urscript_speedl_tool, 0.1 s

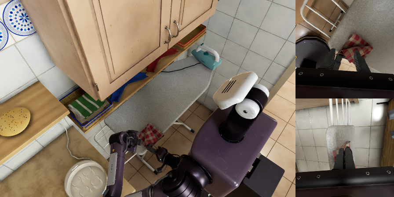R -12 1236 503, -78 26 57, -21 -97 15, 2. L -89 1126 496, 5 94 35, 19 -35 92, 44. Base. Camera 2140, -1 81 58, 100 2 0

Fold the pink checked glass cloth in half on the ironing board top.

speedl(in_tool([0.000, 0.000, 0.000, 0.00, 0.00, 0.00]), a=5) # right
rq_move(255) # right
speedl(in_tool([-0.050, 0.081, 0.039, 0.40, -0.14, 0.55]), a=5) # left
rq_move(152) # left
set_base([0.000, 0.000, 0.00])
